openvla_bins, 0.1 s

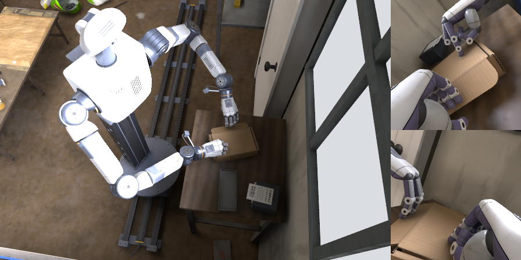R 135 73 1500, 50 2 87, 82 -34 -47, 0, tips 21 44 80, 17 48 125, 6 43 74, -10 41 66, -22 39 60. L 166 -42 1583, 8 67 74, -18 -72 67, 22, tips 15 -29 124, 21 -67 125, 3 -65 126, -13 -65 122, -27 -68 110. Base. Camera 1435, -3 -47 -88

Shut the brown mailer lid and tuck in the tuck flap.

127 126 121 128 128 128 0 128 128 128 128 128 128 128 128 128 128 128 128 128 128 128 127 120 128 128 128 128 63 128 128 128 128 128 128 129 129 128 128 128 128 128 128 128 128 128 128
